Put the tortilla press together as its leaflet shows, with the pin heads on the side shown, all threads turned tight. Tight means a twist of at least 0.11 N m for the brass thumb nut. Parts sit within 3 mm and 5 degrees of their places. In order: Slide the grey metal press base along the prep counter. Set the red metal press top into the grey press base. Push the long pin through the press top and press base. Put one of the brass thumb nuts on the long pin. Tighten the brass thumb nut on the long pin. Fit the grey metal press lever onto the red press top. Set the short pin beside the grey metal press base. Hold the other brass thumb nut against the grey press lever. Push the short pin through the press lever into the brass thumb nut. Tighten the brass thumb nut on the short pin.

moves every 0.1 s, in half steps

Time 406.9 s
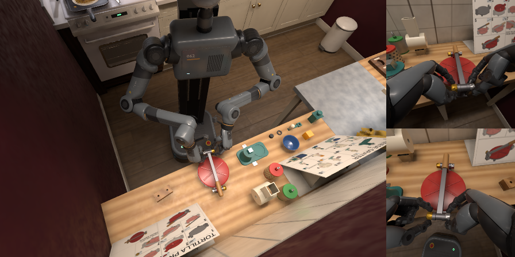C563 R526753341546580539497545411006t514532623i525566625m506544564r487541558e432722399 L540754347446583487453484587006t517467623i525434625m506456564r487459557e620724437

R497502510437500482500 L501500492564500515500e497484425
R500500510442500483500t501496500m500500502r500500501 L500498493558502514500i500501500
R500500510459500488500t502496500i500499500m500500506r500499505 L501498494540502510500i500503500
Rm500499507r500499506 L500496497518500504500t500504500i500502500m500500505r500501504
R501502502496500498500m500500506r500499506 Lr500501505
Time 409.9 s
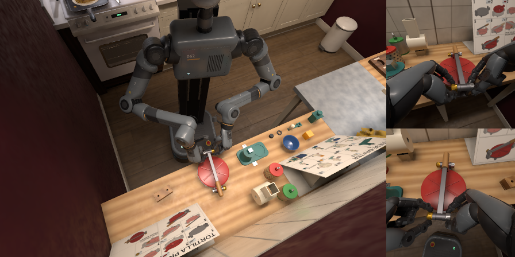C563 R526753342546578542496549413005t514533623i525565625m506544565r487541558e432721397 L540754347447583483454488588005t517466623i525434626m506455565r487458558e620724438

R498500507453500487500t501498500i500501500 L502500493547500510500t500502500i500498499e500488443
R498500507449500485500t500497500i500502500 L501500494551500512500t500502500i500497500
R499500508462498489500t500497500i500503499 L499498496539500509500i500498500
Rt500496500i500502499m500500502r500500501 L500496497518500504500t500503500i500501500m500501502r500500501
R501500502496500498500t501496500i500500499m500500504r500500503 Lt500504500m500501505r500501505
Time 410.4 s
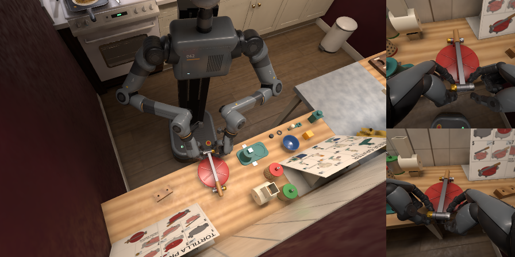C563 R525753342553584515500517401010t514529623i525568624m506543565r487541558e425723411 L540753347440579512456455578009t517469623i525432625m506456566r487459558e619722426

Ri500499500m500500505r500500504 Lt500504501m500500506r500501505
Rt502501500i500501501m500500508r500500507 Lt500501501m500500508r500501507
Rt502505500i500498501 Lt500496500i500505500
Ri500497500r500500504 L498500501t500494500m500500503
Rt501504500i500495500 Lt500495500i500501500
